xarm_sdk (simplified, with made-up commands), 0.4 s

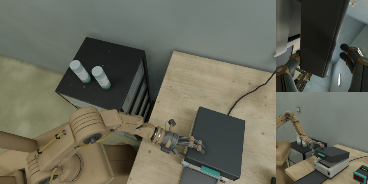R 498 -151 1053, 63 -72 -28, 50 10 86, 70, tips 0 -43 123, 10 41 123, -10 41 123. Camera 368 -162 1733, 7 41 -91, 90 -41 -12
arm.set_servo_cartesian([497.6, -151.5, 1053.4, 108.2, 24.8, 49.1])
arm.set_gripper_position(559)
arm.move_thumb(0.0, -42.9, 122.5)
arm.move_index(9.7, 41.0, 123.4)
arm.move_middle(-9.7, 41.4, 123.3)

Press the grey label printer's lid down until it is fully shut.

arm.set_servo_cartesian([476.7, -149.1, 1026.4, 120.1, 14.2, 49.2])
arm.set_gripper_position(558)
arm.move_thumb(0.0, -43.2, 122.3)
arm.move_index(9.7, 41.2, 123.3)
arm.move_middle(-9.7, 41.4, 123.4)
